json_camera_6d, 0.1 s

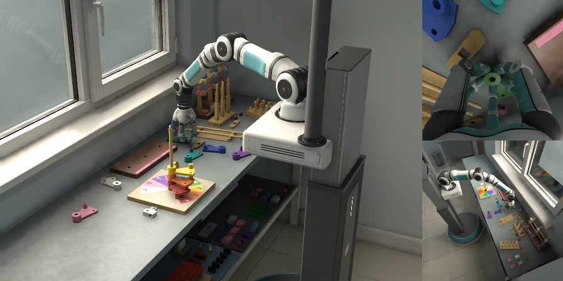R -116 -9 2718, 0 91 41, -82 -23 53, 26, tips 0 -22 145, 19 -7 145, 12 17 145, -12 17 145, -20 -7 145. Base. Camera 1865, 0 -91 -41
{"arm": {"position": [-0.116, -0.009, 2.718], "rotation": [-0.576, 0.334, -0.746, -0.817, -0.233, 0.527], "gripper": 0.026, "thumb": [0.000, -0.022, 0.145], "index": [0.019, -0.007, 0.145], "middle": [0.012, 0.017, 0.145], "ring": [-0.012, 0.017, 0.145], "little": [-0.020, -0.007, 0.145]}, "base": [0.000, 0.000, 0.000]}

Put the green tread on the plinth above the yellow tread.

{"arm": {"position": [-0.117, -0.020, 2.712], "rotation": [-0.590, 0.332, -0.736, -0.807, -0.249, 0.535], "gripper": 0.012, "thumb": [0.000, -0.015, 0.142], "index": [0.012, -0.004, 0.141], "middle": [0.006, 0.009, 0.141], "ring": [-0.007, 0.009, 0.141], "little": [-0.011, -0.004, 0.141]}, "base": [0.000, 0.000, 0.000]}
